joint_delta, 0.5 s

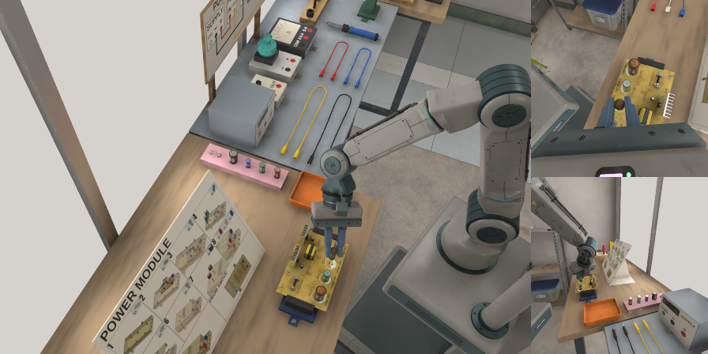R joints -23 14 11 124 40 56 54, 299 308 100, -40 43 -81, 73 68 0, 17. Torso joints 386. Camera 115 844 1140, 35 -46 -82, -76 -65 5

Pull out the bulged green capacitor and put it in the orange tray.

R538430462545573453595483
